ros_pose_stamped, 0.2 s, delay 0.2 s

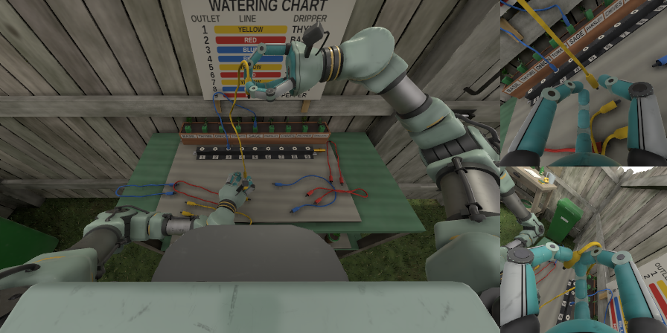R 453 9 469, -3 99 -15, 99 4 11, 8, tips 0 -26 132, 4 -1 133, -5 -3 133. L 462 39 85, 93 -21 -31, -22 -98 0, 17, tips 0 34 146, 8 -5 147, -6 -3 146. Base. Head 0 53. Camera 100 -1 637, 60 0 -80, 0 -100 0
right_pose: {position: {x: 0.4531, y: 0.0093, z: 0.4693}, orientation: {x: -0.499, y: -0.572, z: -0.478, w: 0.441}}
right_gripper: {position: 0.0081}
right_thumb: {thumb_x: 0.0000, thumb_y: -0.0260, thumb_z: 0.1317}
right_index: {index_x: 0.0044, index_y: -0.0009, index_z: 0.1333}
right_middle: {middle_x: -0.0051, middle_y: -0.0026, middle_z: 0.1329}
left_pose: {position: {x: 0.4622, y: 0.0394, z: 0.0850}, orientation: {x: 0.804, y: -0.088, z: 0.584, w: 0.064}}
left_gripper: {position: 0.0174}
left_thumb: {thumb_x: 0.0000, thumb_y: 0.0338, thumb_z: 0.1463}
left_index: {index_x: 0.0081, index_y: -0.0046, index_z: 0.1473}
left_middle: {middle_x: -0.0063, middle_y: -0.0031, middle_z: 0.1458}
base: {forward: 0.0000, left: 0.0000, turn_left: 0.000}
head: {pan: -0.002, tilt: 0.921}

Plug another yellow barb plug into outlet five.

right_pose: {position: {x: 0.4536, y: 0.0096, z: 0.4687}, orientation: {x: -0.499, y: -0.573, z: -0.478, w: 0.441}}
right_gripper: {position: 0.0210}
right_thumb: {thumb_x: 0.0000, thumb_y: -0.0182, thumb_z: 0.1285}
right_index: {index_x: -0.0166, index_y: -0.0098, index_z: 0.1133}
right_middle: {middle_x: 0.0160, middle_y: -0.0093, middle_z: 0.1139}
left_pose: {position: {x: 0.4816, y: 0.0350, z: 0.0784}, orientation: {x: 0.813, y: -0.086, z: 0.572, w: 0.068}}
left_gripper: {position: 0.0168}
left_thumb: {thumb_x: 0.0000, thumb_y: 0.0345, thumb_z: 0.1457}
left_index: {index_x: 0.0070, index_y: -0.0047, index_z: 0.1467}
left_middle: {middle_x: -0.0056, middle_y: -0.0032, middle_z: 0.1455}
base: {forward: 0.0000, left: 0.0001, turn_left: 0.000}
head: {pan: 0.000, tilt: 0.920}
